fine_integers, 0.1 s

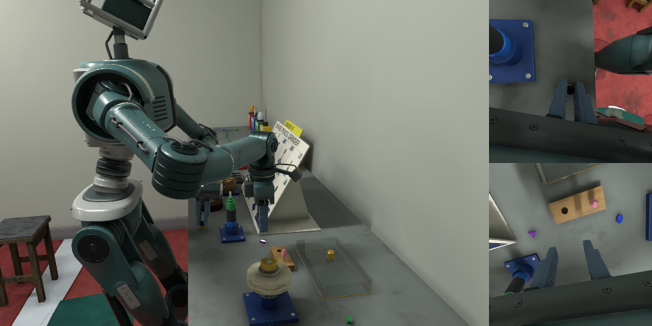R 390 -228 901, -1 0 -100, 0 -100 0, 38. L 225 -38 827, -8 -43 -90, -98 18 1, 12. Base. Camera 294 -1113 1320, 6 96 -28, 100 -7 -3
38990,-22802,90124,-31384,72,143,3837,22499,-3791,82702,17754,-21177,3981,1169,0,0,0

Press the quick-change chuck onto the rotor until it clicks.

38989,-22802,90124,-31384,72,144,3837,22529,-3784,82742,17755,-21176,3995,42,-2,0,0
